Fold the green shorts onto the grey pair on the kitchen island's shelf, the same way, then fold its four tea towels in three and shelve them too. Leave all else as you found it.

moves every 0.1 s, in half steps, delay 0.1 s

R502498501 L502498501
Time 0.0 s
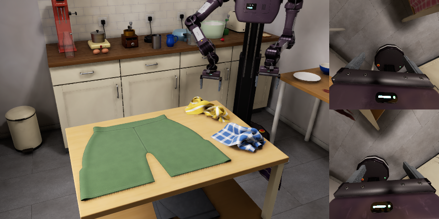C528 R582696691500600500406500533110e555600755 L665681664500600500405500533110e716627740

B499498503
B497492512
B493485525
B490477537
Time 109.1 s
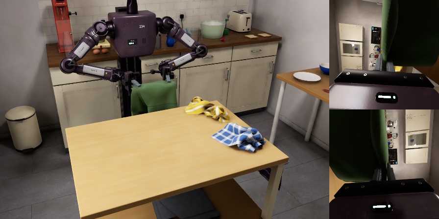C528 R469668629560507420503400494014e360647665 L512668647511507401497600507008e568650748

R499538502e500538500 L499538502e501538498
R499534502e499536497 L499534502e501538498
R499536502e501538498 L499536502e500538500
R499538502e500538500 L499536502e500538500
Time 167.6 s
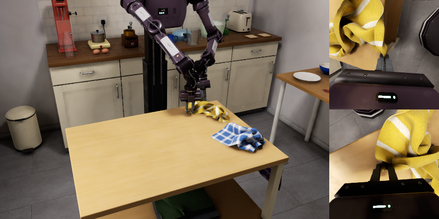C528 R540694605500600500600500506020e493588653 L566695643512594468465534588003e591620740

R491500507
hold
hold
R491502505
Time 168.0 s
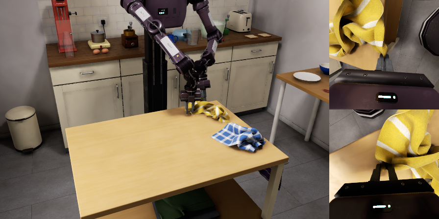C528 R540694605500600500600500507020e493588653 L566695643512594469465534588003e591620740

hold
hold
R491500505
hold
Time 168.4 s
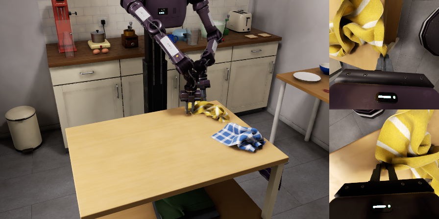C528 R540694605500600500600500506020e493588653 L566695643512594468465534588003e591620740

R491502505
hold
hold
hold
hold
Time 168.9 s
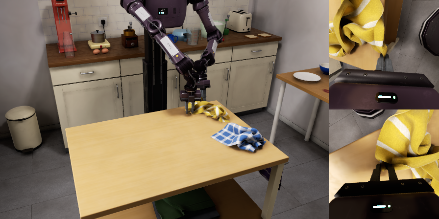C528 R540694605500600500600500506020e493588653 L566695643512594469465534588003e591620740

R491500505
hold
hold
R491502505
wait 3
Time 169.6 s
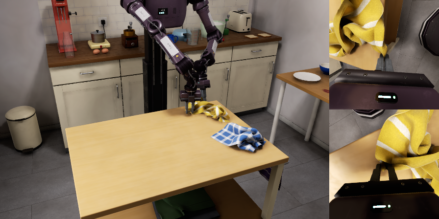C528 R540694605500600500600500507020e493588654 L566695643512594468465534588003e591620740

hold
hold
R491500505
hold
R491502505
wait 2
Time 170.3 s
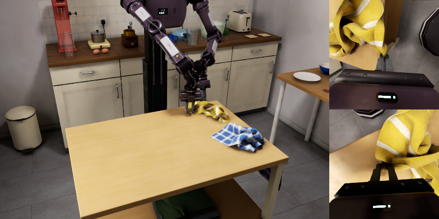C528 R540694605500600500600500507020e493588653 L566695643512594468465534588003e591620740

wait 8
R491502505500502500494
hold
R491500505500500500500
hold
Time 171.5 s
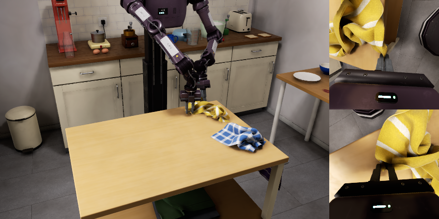C528 R540694605500600500600500506015e493588653 L566695643512594468465534588003e591620740

R491502505500500500497
hold
R491502507499500502497
hold
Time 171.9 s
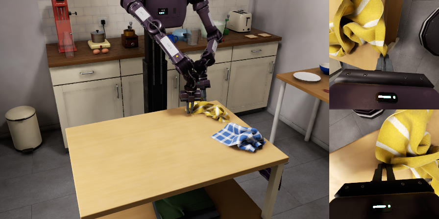C528 R540694605500600500600500507008e493588653 L566695643512594468465534588003e591620740

R491502507500500500495
hold
hold
hold
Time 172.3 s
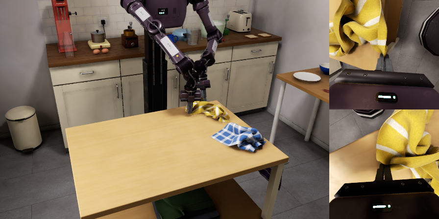C528 R540694605501600500600499507002e493589653 L566695643512594468465534588003e591620740

hold
R491502505500502500490
hold
hold
hold
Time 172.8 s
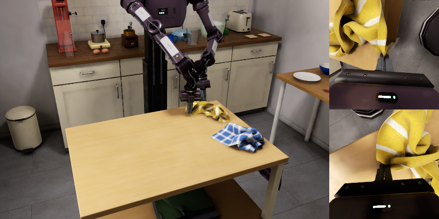C528 R540694605501600500600499506002e493588653 L566695643512594468465534588003e591620740

Le519488482
Le533476469
L500498500e536472463
Le534472462
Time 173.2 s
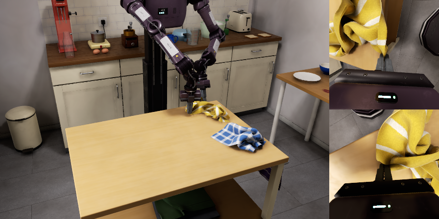C528 R540694605501600500600499506002e493588653 L566694643513594468465534587003e597616735

Le530470461
L497500501500500500500e528466460
Le525464458
L500498500e523464458
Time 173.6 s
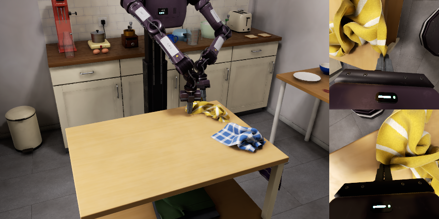C528 R540694605501600500600499506002e493588653 L566695643513594468465535587003e604609727

Le519464456
L497498501e517462455
Le514460454
Le509458454
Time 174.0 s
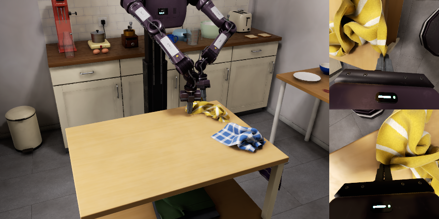C528 R540694605501600500600499506002e493589653 L566695643512594468465534587003e608600717

Le505458454
R491502507499500502500 Le503456453
Le499456452
R492496503498504499500 L498494499e498464464
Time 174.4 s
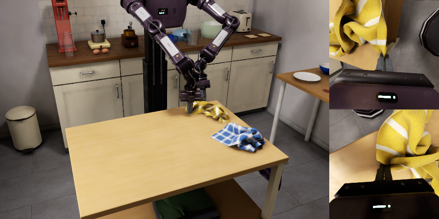C528 R540694605500600500600500506002e493588653 L566695643512594468465534587003e609590707

R491486500497508497500e478504486 L499484497502502501500e501478483
R487476505499512497500e465500476 L499476497501502503500e504486495
R478468515502520501500e443500466 L502466496501500503500
R477458514500526500500e433500464 L500458496503500503500
